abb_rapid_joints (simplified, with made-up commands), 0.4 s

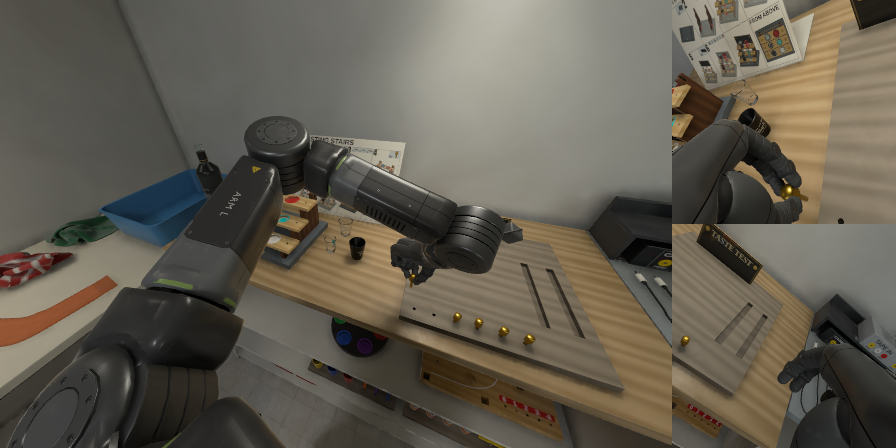R joints 124 82 -95 127 88 -72 33, 400 -301 233, 9 2 -100, 96 26 9, 72, tips 15 3 125, 24 90 126, 6 90 125, -10 40 66, -21 39 59. L joints 113 25 -108 112 78 -101 135, 449 124 116, 0 -1 -100, -63 -78 0, 6, tips 16 -36 124, 24 -55 125, 6 -57 125, -10 -41 58, -21 -41 52. Torso joints 286. Base. Head 37 34. Camera 85 51 511, 63 50 -59, 60 -80 -3
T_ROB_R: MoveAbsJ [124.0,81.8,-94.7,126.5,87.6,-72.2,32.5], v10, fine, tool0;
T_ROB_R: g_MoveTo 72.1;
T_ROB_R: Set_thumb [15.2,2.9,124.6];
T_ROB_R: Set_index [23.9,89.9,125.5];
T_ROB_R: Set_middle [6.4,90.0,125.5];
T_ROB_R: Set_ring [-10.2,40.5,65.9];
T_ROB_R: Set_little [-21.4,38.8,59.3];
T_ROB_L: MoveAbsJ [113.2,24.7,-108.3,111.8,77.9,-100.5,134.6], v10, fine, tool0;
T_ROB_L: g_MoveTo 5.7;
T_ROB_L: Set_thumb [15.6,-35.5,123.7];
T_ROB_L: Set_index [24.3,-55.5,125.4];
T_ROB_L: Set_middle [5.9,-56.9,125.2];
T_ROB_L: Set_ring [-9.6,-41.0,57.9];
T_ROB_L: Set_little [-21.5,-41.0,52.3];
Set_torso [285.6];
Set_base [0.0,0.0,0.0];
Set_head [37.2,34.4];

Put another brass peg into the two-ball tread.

T_ROB_R: MoveAbsJ [124.0,81.9,-94.7,126.5,87.7,-72.2,32.3], v10, fine, tool0;
T_ROB_R: Set_thumb [15.3,2.9,124.6];
T_ROB_R: Set_index [23.8,90.1,125.5];
T_ROB_R: Set_middle [6.3,90.2,125.5];
T_ROB_R: Set_ring [-10.3,40.6,65.2];
T_ROB_R: Set_little [-21.6,38.7,58.7];
T_ROB_L: MoveAbsJ [116.6,39.6,-111.2,116.2,77.3,-102.4,132.6], v300, fine, tool0;
T_ROB_L: g_MoveTo 0.0;
T_ROB_L: Set_thumb [16.6,-47.6,119.6];
T_ROB_L: Set_index [21.8,-48.6,123.0];
T_ROB_L: Set_middle [5.3,-50.2,122.2];
T_ROB_L: Set_ring [-10.6,-42.6,55.6];
T_ROB_L: Set_little [-21.4,-41.9,50.5];
Set_base [-0.1,0.1,0.0];
